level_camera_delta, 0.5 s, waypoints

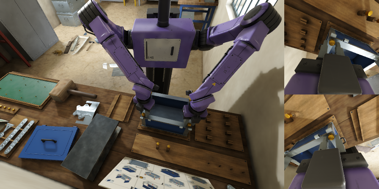R -15 628 374, 0 100 0, -84 0 55, 27. L 211 628 311, 0 100 0, -100 0 5, 27. Base. Camera 765, -3 78 62, 100 4 0

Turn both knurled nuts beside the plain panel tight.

R493500500500408500473 L493501497500407500473 B500500500
